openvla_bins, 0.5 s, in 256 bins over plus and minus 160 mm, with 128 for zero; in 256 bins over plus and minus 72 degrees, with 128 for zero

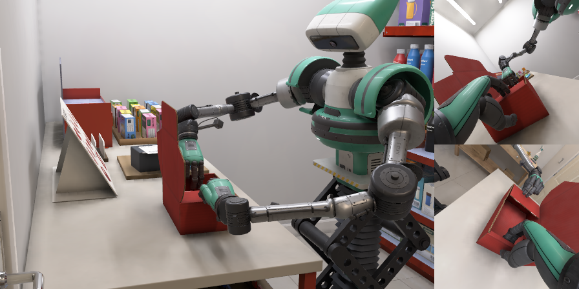R -66 122 1504, -3 97 25, 22 25 -94, 4, tips 15 36 123, 24 54 124, 6 56 123, -11 43 56, -22 42 51. L 0 156 1269, -21 49 85, 17 87 -46, 50, tips 15 -15 124, 24 -79 126, 7 -81 126, -10 -40 66, -21 -39 60. Base. Camera 1379, 1 -98 -22

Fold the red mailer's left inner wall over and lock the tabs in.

128 128 128 128 128 128 0 128 128 128 128 128 128 128 128 128 128 128 128 128 128 128 127 130 134 111 129 122 126 128 128 128 128 128 127 128 130 127 128 128 128 128 128 128 128 128 128
